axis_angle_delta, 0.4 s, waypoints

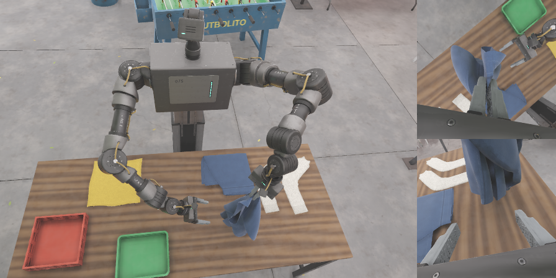R 550 35 984, 4 82 -57, 100 -4 0, 89. L 618 182 1319, 9 -26 -96, -79 -61 9, 5. Base. Camera 978 -104 2239, -56 13 -82, 12 99 8

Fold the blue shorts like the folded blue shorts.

right position: 0.6 2.0 -0.9; rotation: 0.99 -0.05 0.10 6.1; gripper: 8.5
left position: 0.0 0.0 0.1; rotation: 0.43 0.27 -0.86 0.1; gripper: 0.2
base: 0.0 0.0 0.0
